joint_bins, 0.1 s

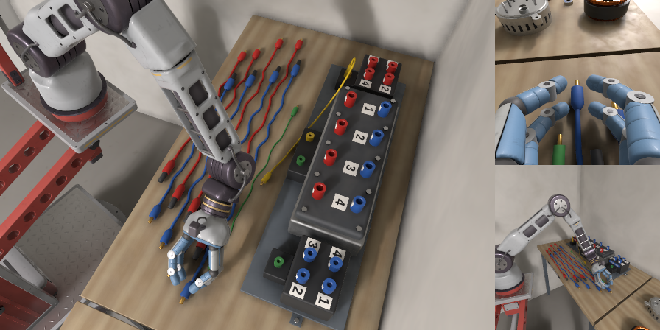R joints 86 45 108 -84 56 -120, 134 -590 36, -81 -23 -54, -25 97 -2, 22, tips 18 -19 147, 18 18 147, -18 21 147, -18 -19 147. Torso joints 361. Base. Camera 30 -827 852, 41 34 -85, 64 -77 1

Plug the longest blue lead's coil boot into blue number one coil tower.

128 126 128 129 128 126 48 128 128 128 128 128 128 128 128 128 128 128 128 128 128 128 128
